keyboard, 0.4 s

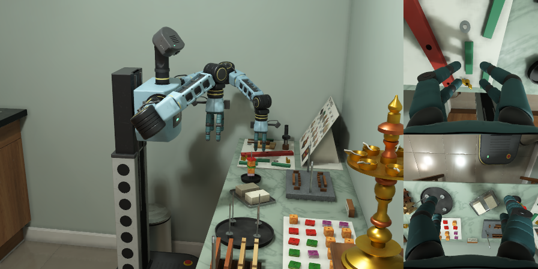R 49 482 1624, 0 100 0, 14 0 99, 112, tips 19 -66 131, 19 66 131, -19 66 131, -19 -66 131. L 278 691 2091, -1 100 0, -14 0 -99, 32, tips 19 23 131, 19 -25 131, -19 -25 131, -19 24 131. Base. Camera 776, 0 29 96, 100 0 0

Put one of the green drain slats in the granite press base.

L> d1 f4 x2 thumb 0 2 1 index 0 -2 2 middle 0 -2 2 ring 0 3 2
